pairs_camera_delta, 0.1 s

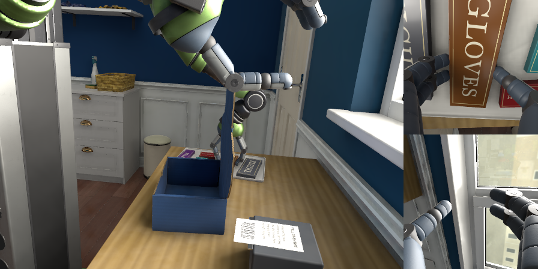R 96 -92 317, 93 35 9, 36 -90 -25, 50, tips 0 -34 146, 12 32 147, -12 32 147. L 94 88 1049, -5 96 26, -96 -12 25, 53, tips 0 37 145, 12 -33 146, -12 -33 146. Base. Camera 378, 6 -96 -27

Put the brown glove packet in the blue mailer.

R: position x=+0 y=+0 z=+0 grip=+1 thumb thumb_x=+0 thumb_y=+0 thumb_z=+0 index index_x=+0 index_y=+0 index_z=+0 middle middle_x=+0 middle_y=+0 middle_z=+0 | L: position x=+0 y=-10 z=-3 rotation rx=+0.0 ry=+0.3 rz=-0.9 grip=-15 thumb thumb_x=+0 thumb_y=-11 thumb_z=-2 index index_x=+0 index_y=+8 index_z=-1 middle middle_x=+0 middle_y=+8 middle_z=-1 | base forward=+0 left=+0 turn_left=+0.0
